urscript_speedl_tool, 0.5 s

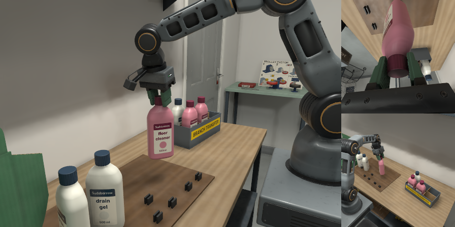R -30 173 729, 14 96 23, -86 0 52, 34. Base. Camera 456, 0 28 96, 100 0 0

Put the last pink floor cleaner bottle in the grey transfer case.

speedl(in_tool([-0.250, -0.024, 0.059, -0.08, 0.00, -0.28]), a=5)
rq_move(191)
set_base([0.000, 0.000, 0.000])
